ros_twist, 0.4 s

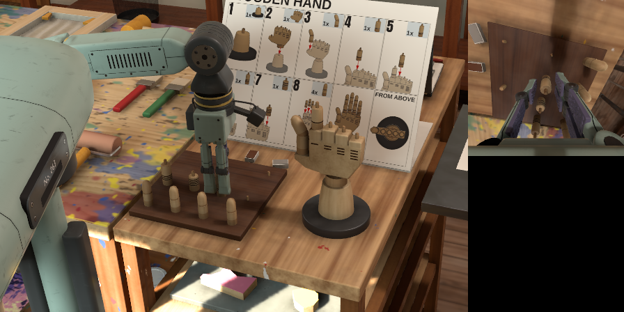R 562 -268 50, 0 0 -100, -99 14 0, 33. Base. Camera -573 -428 799, 84 10 -53, 8 -100 -6

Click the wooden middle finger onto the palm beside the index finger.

twist: {linear: {x: 0.000, y: -0.001, z: -0.014}, angular: {x: 0.00, y: 0.00, z: 0.00}}
gripper: {position: 0.033}
cmd_vel: {linear: {x: 0.000, y: 0.000}, angular: {z: 0.000}}
